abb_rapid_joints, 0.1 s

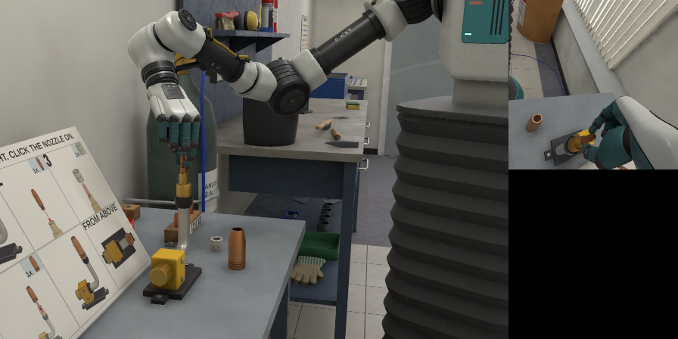R joints 33 38 82 73 -104 -64, 488 -379 1039, 0 0 -100, 31 95 0, 7, tips 15 31 124, 16 63 125, 7 44 74, -10 40 66, -21 39 60. Torso joints 462. Base. Camera 1182 364 1256, -75 -62 -23, -64 77 2
MoveAbsJ [33.1,38.1,82.5,72.7,-104.0,-63.5], vmax, fine, tool0;
g_MoveTo 7.3;
Set_thumb [14.9,30.9,124.0];
Set_index [15.6,62.7,125.5];
Set_middle [6.7,43.7,74.1];
Set_ring [-10.1,40.3,66.1];
Set_little [-21.3,39.1,59.5];
Set_torso [462.4];
Set_base [0.0,0.0,0.0];

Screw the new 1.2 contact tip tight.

MoveAbsJ [33.2,38.0,82.4,72.5,-104.0,-63.4], vmax, fine, tool0;
g_MoveTo 5.0;
Set_thumb [14.9,32.9,124.0];
Set_index [15.5,58.6,125.5];
Set_middle [6.6,43.2,73.6];
Set_ring [-10.1,40.3,65.5];
Set_little [-21.3,39.1,59.0];
Set_base [0.0,-0.1,0.0];
